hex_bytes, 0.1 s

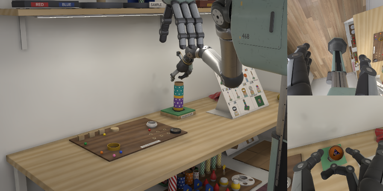R 203 404 1979, -23 73 65, 86 -16 49, 59, tips 0 -40 145, 23 104 128, 0 36 147, -23 -22 98. L 82 82 875, 0 100 0, -39 0 92, 126, tips 0 76 145, 23 -74 147, 0 -74 147, -23 -74 147. Base. Camera 634, 0 25 97, 100 0 0

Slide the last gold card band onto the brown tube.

8008008008008008007608007F280180080080080081C800800800800800800800800800800000800800800800800800800800800800800800800800800
